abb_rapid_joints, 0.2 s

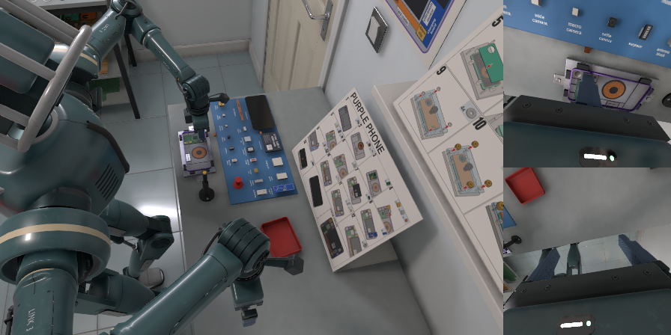R joints -13 124 21 119 -58 78 -144, 358 -320 281, 0 0 -100, 0 -100 0, 110. L joints 79 66 -104 122 -107 73 -122, 354 277 32, 0 1 -100, -1 -100 -1, 0. Torso joints 392. Base. Camera 302 -531 1004, 16 55 -82, 97 -22 4
T_ROB_R: MoveAbsJ [-13.2,124.4,21.0,119.1,-58.1,78.3,-143.9], vmax, fine, tool0;
T_ROB_R: g_MoveTo 110.0;
T_ROB_L: MoveAbsJ [79.3,66.5,-103.9,121.5,-107.1,73.0,-122.3], vmax, fine, tool0;
T_ROB_L: g_MoveTo 0.0;
Set_torso [392.4];
Set_base [0.0,0.0,0.0];

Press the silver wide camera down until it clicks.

T_ROB_R: MoveAbsJ [-13.4,124.5,21.1,119.0,-58.0,78.3,-143.9], vmax, fine, tool0;
T_ROB_L: MoveAbsJ [78.3,66.0,-104.3,120.7,-108.0,72.0,-122.3], vmax, fine, tool0;
T_ROB_L: g_MoveTo 0.3;
Set_base [0.1,0.0,0.0];
